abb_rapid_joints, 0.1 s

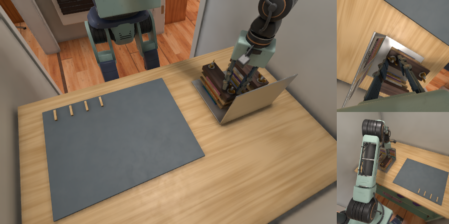R joints -16 51 10 76 -10 54 74, 586 229 132, 0 0 -100, -71 -70 0, 35. Torso joints 411. Base. Camera 863 -169 605, -47 26 -84, 41 91 5
MoveAbsJ [-16.2,50.5,10.2,76.0,-9.6,54.3,73.5], vmax, fine, tool0;
g_MoveTo 35.2;
Set_torso [410.8];
Set_base [0.0,0.0,0.0];

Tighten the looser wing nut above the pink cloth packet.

MoveAbsJ [-16.3,50.5,10.0,76.0,-9.5,54.2,74.3], vmax, fine, tool0;
g_MoveTo 35.9;
Set_base [0.0,-0.2,0.0];
